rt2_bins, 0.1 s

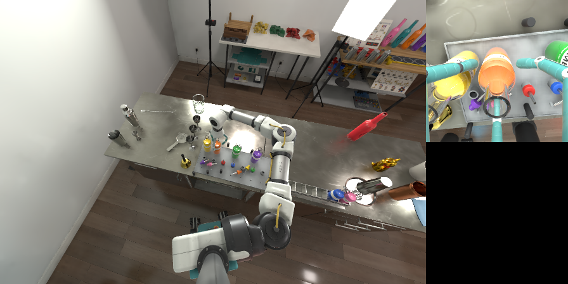R 592 -142 123, 0 0 -100, -88 -48 0, 67, tips 0 -39 199, 35 20 199, -34 20 200. Base. Camera 43 -20 1143, 49 -8 -87, -17 -98 0

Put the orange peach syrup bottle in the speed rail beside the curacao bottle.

0 128 128 127 128 128 128 158 128 128 128 128 128 128 128 128 128 128 128 128
